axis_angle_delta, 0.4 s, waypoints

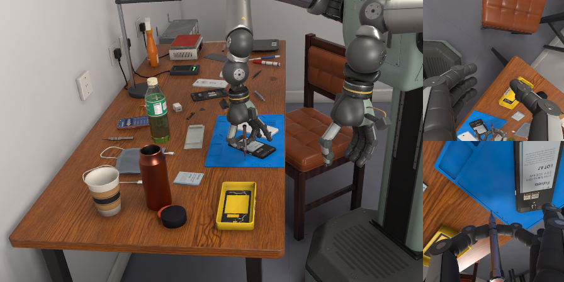R 517 -86 70, -3 10 -99, -96 -27 0, 5, tips 0 -13 129, 23 81 144, 0 10 131, -23 81 144. L 472 293 215, 18 0 -98, 98 -1 18, 52, tips 0 36 145, 23 -34 146, 0 -34 146, -23 -34 146. Base. Camera 1056 971 770, -33 -81 -49, -90 42 -8

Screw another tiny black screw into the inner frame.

right position: -0.6 -1.1 0.1; rotation: 0.01 0.05 1.00 7.0; gripper: 0.0; thumb: 0.0 2.2 -1.7; index: 0.0 0.1 0.0; middle: 0.0 -3.3 -3.3; ring: 0.0 0.1 0.0
left position: 0.0 -0.1 0.0; rotation: 0.89 -0.24 -0.38 0.1; gripper: 5.2; thumb: 0.0 0.0 0.0; index: 0.0 0.0 0.0; middle: 0.0 0.0 0.0; ring: 0.0 0.0 0.0
base: 0.0 0.0 0.0
